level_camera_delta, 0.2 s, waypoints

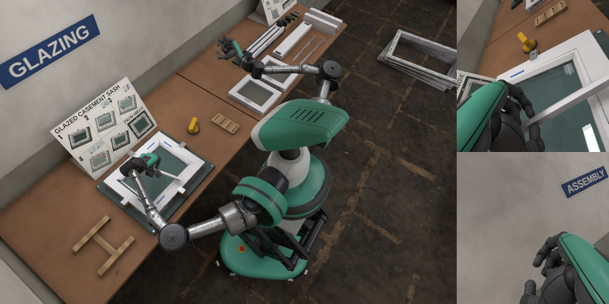R -10 868 1125, -96 23 15, 6 -37 93, 11, tips 17 29 107, 17 66 108, 6 44 74, -10 40 66, -21 39 59. L -271 1165 644, 1 100 0, -31 0 -95, 3, tips 18 -33 106, 19 -59 108, 7 -45 63, -10 -43 56, -22 -42 51. Base. Camera 1263, 4 84 54, 100 -5 0

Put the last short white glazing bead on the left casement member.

R500499500500500500501t500501499i500500500m500500500r500500499l500500500 L457505474500517500497t501492496i501510494m500500500r500500500l500500500 B500500500
